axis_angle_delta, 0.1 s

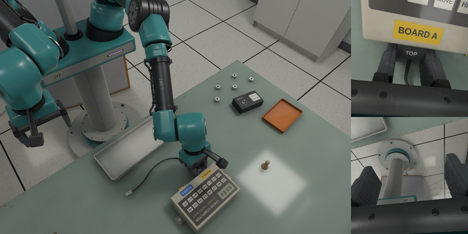R 627 -279 256, 0 0 -100, 0 -100 0, 94. L 859 59 23, 26 2 -97, 8 -100 0, 35. Camera 1106 -239 798, -47 37 -80, 59 81 3

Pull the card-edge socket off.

right position: 0.0 0.0 0.0
left position: -1.4 -0.1 0.1; rotation: 0.16 0.98 -0.09 0.2; gripper: 0.1
